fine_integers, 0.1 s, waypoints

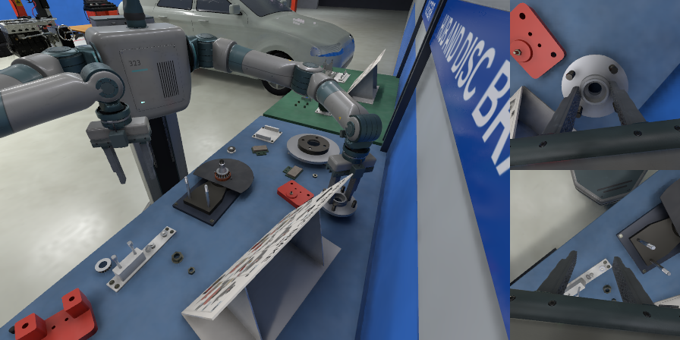R 423 -198 178, 0 0 -100, 38 93 0, 66. L 771 305 62, -1 1 -100, 43 90 0, 55. Base. Camera 1021 -265 607, -60 50 -62, 62 78 2
42322,-19820,17840,-6048,-30782,10,6634,77093,30496,6213,-6915,-30564,-53,5496,0,0,0

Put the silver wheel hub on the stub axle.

42049,-19836,17841,-6061,-30830,-18,6634,71940,26502,10101,-9804,-29852,29,4469,-6,0,3
